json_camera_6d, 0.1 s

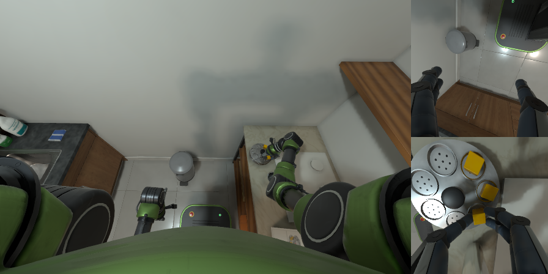R 430 135 996, 12 48 87, 99 -12 -7, 17, tips 0 -18 145, 12 16 147, -12 17 147. L -228 362 794, -8 23 97, 4 97 -23, 126, tips 0 75 145, 12 -74 147, -12 -74 147. Base. Camera 1821, 0 -50 -87
{"right": {"position": [0.430, 0.135, 0.996], "rotation": [-0.075, -0.870, 0.487, 0.990, -0.124, -0.068], "gripper": 0.017, "thumb": [0.000, -0.018, 0.145], "index": [0.012, 0.016, 0.147], "middle": [-0.012, 0.017, 0.147]}, "left": {"position": [-0.228, 0.362, 0.794], "rotation": [0.996, -0.020, 0.091, 0.041, 0.972, -0.232], "gripper": 0.126, "thumb": [0.000, 0.075, 0.145], "index": [0.012, -0.074, 0.147], "middle": [-0.012, -0.074, 0.147]}, "base": [0.000, 0.000, 0.000]}

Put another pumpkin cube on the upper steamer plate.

{"right": {"position": [0.430, 0.135, 0.998], "rotation": [-0.076, -0.870, 0.487, 0.990, -0.124, -0.068], "gripper": 0.019, "thumb": [0.000, -0.020, 0.145], "index": [0.012, 0.017, 0.147], "middle": [-0.012, 0.018, 0.147]}, "left": {"position": [-0.228, 0.362, 0.794], "rotation": [0.996, -0.020, 0.091, 0.041, 0.972, -0.232], "gripper": 0.126, "thumb": [0.000, 0.075, 0.145], "index": [0.012, -0.074, 0.147], "middle": [-0.012, -0.074, 0.147]}, "base": [0.000, 0.000, 0.000]}
